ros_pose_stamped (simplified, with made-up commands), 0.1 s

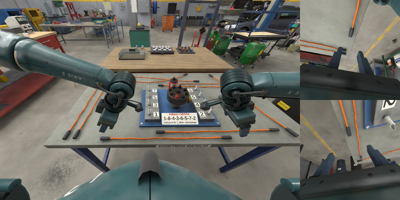R 338 -330 134, 0 -50 -86, 100 1 0, 87. L 333 176 131, 0 51 -86, -100 1 1, 40. Base. Head 0 43. Camera 112 0 464, 73 0 -68, 0 -100 0
right_pose: {position: {x: 0.3380, y: -0.3299, z: 0.1343}, orientation: {x: 0.680, y: 0.685, z: -0.184, w: 0.184}}
right_gripper: {position: 0.0868}
left_pose: {position: {x: 0.3334, y: 0.1757, z: 0.1307}, orientation: {x: -0.680, y: 0.685, z: 0.187, w: 0.184}}
left_gripper: {position: 0.0398}
base: {forward: 0.0000, left: 0.0000, turn_left: 0.000}
head: {pan: 0.001, tilt: 0.750}

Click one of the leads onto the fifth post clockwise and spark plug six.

right_pose: {position: {x: 0.3390, y: -0.3300, z: 0.1081}, orientation: {x: 0.680, y: 0.685, z: -0.184, w: 0.184}}
right_gripper: {position: 0.0513}
left_pose: {position: {x: 0.3338, y: 0.1757, z: 0.1043}, orientation: {x: -0.683, y: 0.682, z: 0.188, w: 0.183}}
base: {forward: -0.0003, left: 0.0002, turn_left: 0.000}
head: {pan: -0.001, tilt: 0.750}
